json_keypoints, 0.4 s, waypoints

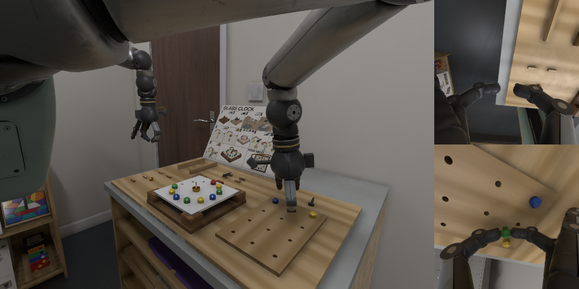R 553 -251 42, 12 -9 -99, 86 50 6, 13, tips 0 -18 129, 23 94 136, 0 13 130, -23 92 137. L 485 323 127, 0 0 -100, 7 -100 0, 18, tips 0 19 129, 23 -103 129, 0 -17 130, -23 -102 129. Base. Camera 93 -452 303, 69 69 -22, 71 -71 0
{"right": {"points": [538.3, -240.0, 160.8, 538.4, -259.5, 41.3, 567.1, -242.7, 43.2], "thumb": [0.0, -17.6, 128.9], "index": [23.0, 94.0, 136.5], "middle": [0.0, 13.4, 130.3], "ring": [-23.0, 91.7, 137.4]}, "left": {"points": [485.3, 323.5, 246.7, 486.2, 303.9, 126.7, 483.6, 341.8, 126.6], "thumb": [0.0, 19.1, 129.0], "index": [23.0, -102.6, 129.0], "middle": [0.0, -16.6, 130.2], "ring": [-23.0, -102.3, 129.3]}, "base": [0.0, 0.0, 0.000]}

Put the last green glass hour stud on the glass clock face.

{"right": {"points": [531.0, -212.7, 146.0, 543.7, -251.8, 32.8, 562.1, -244.2, 34.0], "thumb": [0.0, -16.3, 128.1], "index": [23.0, 96.6, 134.3], "middle": [0.0, 10.3, 128.9], "ring": [-23.0, 91.2, 137.7]}, "left": {"points": [486.1, 325.6, 245.6, 487.1, 306.3, 125.7, 484.3, 343.4, 125.5], "thumb": [0.0, 19.0, 129.0], "index": [23.0, -102.7, 128.9], "middle": [0.0, -16.1, 130.4], "ring": [-23.0, -102.9, 128.7]}, "base": [0.2, 0.4, -0.001]}
